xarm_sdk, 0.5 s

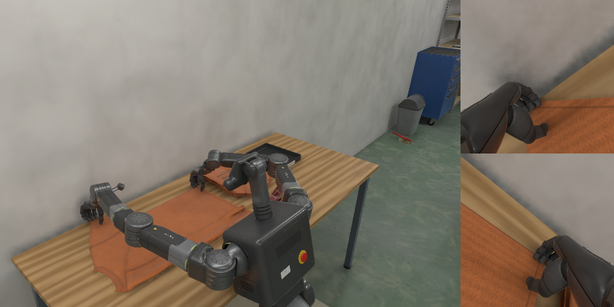R 699 -240 21, 0 0 -100, 100 2 0, 37, tips 15 21 124, 21 73 125, 4 73 125, -12 73 121, -28 75 109. L 816 259 20, 0 1 -100, -100 -1 0, 36, tips 15 -21 124, 21 -72 125, 4 -73 125, -12 -73 122, -27 -75 109. Base. Camera -512 837 992, 61 -66 -43, -73 -68 2
right.set_servo_cartesian([699.2, -240.4, 21.0, 179.8, 0.0, 91.2])
right.set_gripper_position(325)
right.move_thumb(15.1, 21.0, 124.1)
right.move_index(20.9, 72.7, 125.3)
right.move_middle(4.2, 72.6, 125.2)
right.move_ring(-12.3, 72.8, 121.3)
right.move_little(-28.0, 75.2, 109.5)
left.set_servo_cartesian([815.7, 259.1, 20.2, -179.9, 0.3, -89.5])
left.set_gripper_position(321)
left.move_thumb(15.2, -21.1, 124.2)
left.move_index(20.9, -72.0, 124.9)
left.move_middle(4.1, -72.7, 125.0)
left.move_ring(-12.4, -72.9, 121.7)
left.move_little(-27.3, -74.8, 108.9)
base.move(0.0, 0.0, 0.0)

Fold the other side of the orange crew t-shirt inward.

right.set_servo_cartesian([699.3, -240.0, 21.9, 179.7, 0.0, 91.1])
right.move_thumb(14.9, 20.3, 124.2)
right.move_index(21.0, 73.2, 125.1)
right.move_middle(4.0, 72.8, 125.4)
right.move_ring(-12.3, 72.8, 121.2)
right.move_little(-28.0, 75.3, 109.3)
left.set_servo_cartesian([813.5, 258.3, 21.0, -180.0, 0.3, -89.5])
left.set_gripper_position(324)
left.move_thumb(15.1, -20.5, 124.3)
left.move_index(21.0, -72.6, 125.1)
left.move_middle(4.5, -72.9, 124.9)
left.move_ring(-12.0, -72.6, 121.4)
left.move_little(-27.2, -74.3, 109.2)
base.move(0.1, 0.0, 0.0)
